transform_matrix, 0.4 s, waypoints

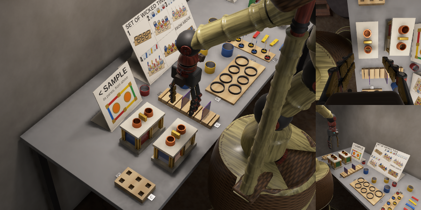R 313 118 257, 0 0 -100, 100 9 0, 75. Base. Camera -300 985 1398, 44 -52 -74, -75 -66 2
matrix: -0.090 0.996 0.001 0.313 0.996 0.090 0.001 0.118 0.001 0.001 -1.000 0.257; gripper: 0.075
base: 0.000 0.000 0.000

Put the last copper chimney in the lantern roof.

done
